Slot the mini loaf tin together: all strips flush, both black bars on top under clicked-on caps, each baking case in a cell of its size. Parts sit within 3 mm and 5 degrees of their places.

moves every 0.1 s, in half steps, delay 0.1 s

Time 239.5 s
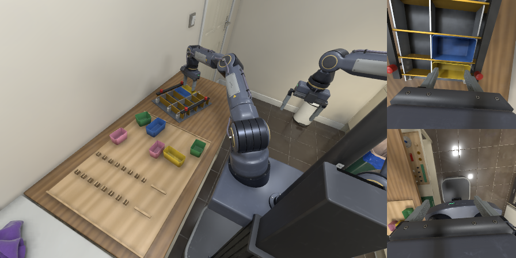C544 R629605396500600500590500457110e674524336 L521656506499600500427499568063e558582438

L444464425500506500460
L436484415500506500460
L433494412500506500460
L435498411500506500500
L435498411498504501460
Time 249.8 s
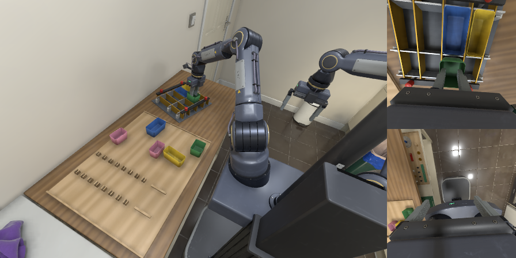C544 R629605396500600500590500457110e674524336 L528657481500600500568500573028e562554425

L501540497
L501534497
L501522497
L501508497
hold
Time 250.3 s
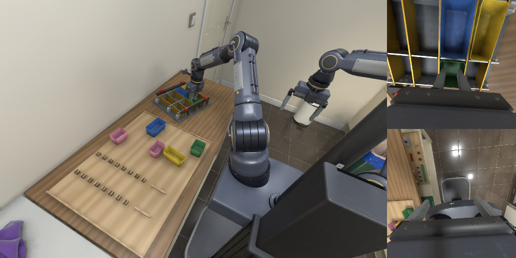C544 R629605396500600500590500457110e674524336 L528664481500600500568500573027e561558427

L501500497
hold
L501500497500500500492
hold
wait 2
L501494497
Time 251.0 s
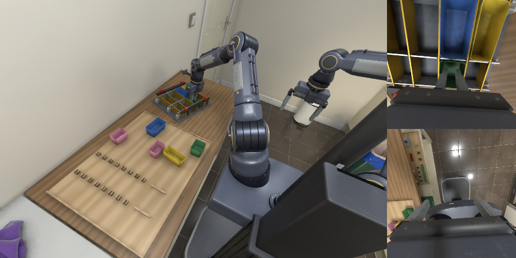C544 R629605396500600500590500457110e674524336 L528664481500600500568500573020e561558427

L501482497
L500466496
L498438494
L494418485500496500500
L481428454500494500500
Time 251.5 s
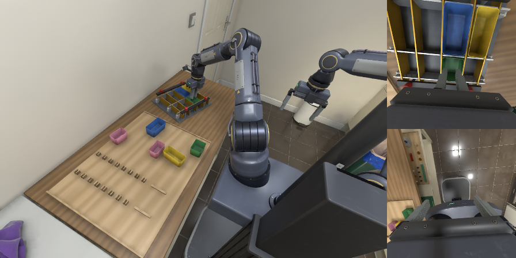C544 R629605396500600500590500457110e674524336 L528655480500600500568500573020e561554425

L464454422500492500506e491448452
L455480404500492500500
L454492400500492500500
L450498395498492501500
L453498396498492501500
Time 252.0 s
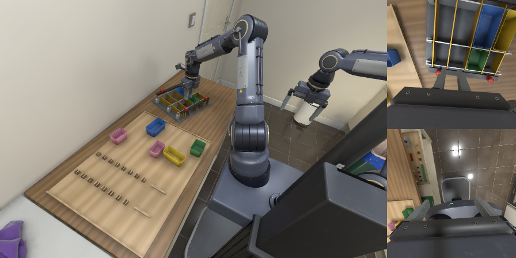C544 R629605396500600500590500457110e674524336 L518647459500600501563500578026e558541412

L453498398500492500500
L452498394500490500500
L450498395500492500500
L453498396500492500500
L453498396500492500500
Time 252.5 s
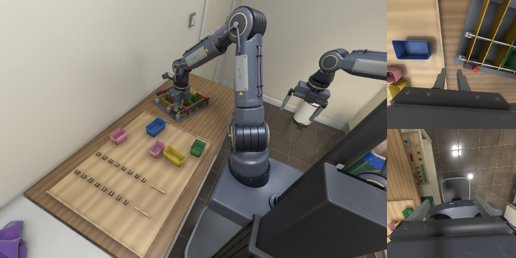C544 R629605396500600500590500457110e674524336 L505647432500600501557499582026e550534399

L453498398498492501500
L451498397498492501500
L450498395500492500500
L453498396500492500500
L453498398500492500500
